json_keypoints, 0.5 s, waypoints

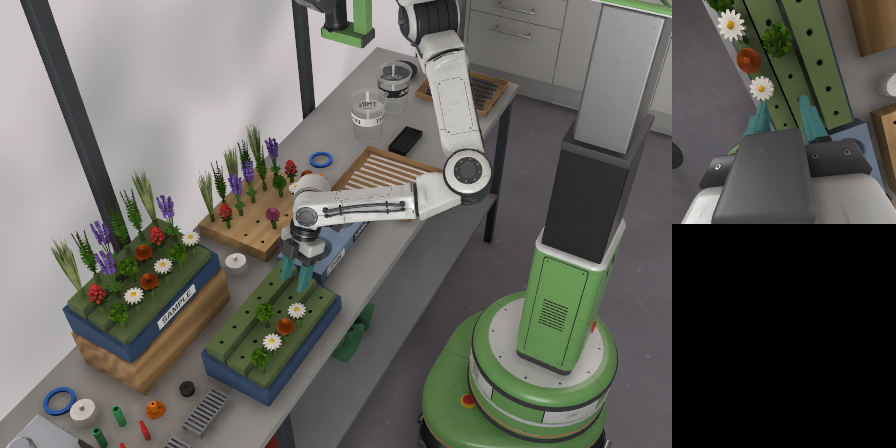R 430 445 922, 8 33 -94, 97 -22 0, 44. Base. Camera -285 1319 2192, 40 -59 -70, -85 -52 -5
{"arm": {"points": [420.9, 405.3, 1035.2, 399.0, 452.5, 922.5, 461.4, 438.3, 922.5]}, "base": [0.0, 0.0, 0.000]}

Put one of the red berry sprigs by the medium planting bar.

{"arm": {"points": [521.6, 252.2, 1057.2, 528.5, 303.5, 944.3, 573.5, 257.9, 944.5]}, "base": [-0.1, 0.1, 0.000]}
